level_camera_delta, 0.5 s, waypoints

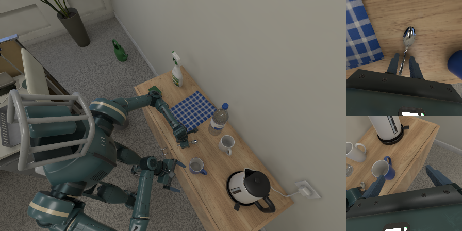R 8 888 131, 67 72 -18, -26 0 -96, 110. L 51 1037 366, 20 98 5, 16 1 -99, 28. Camera 1855, -3 88 48, 100 3 0

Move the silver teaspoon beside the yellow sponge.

L500503500
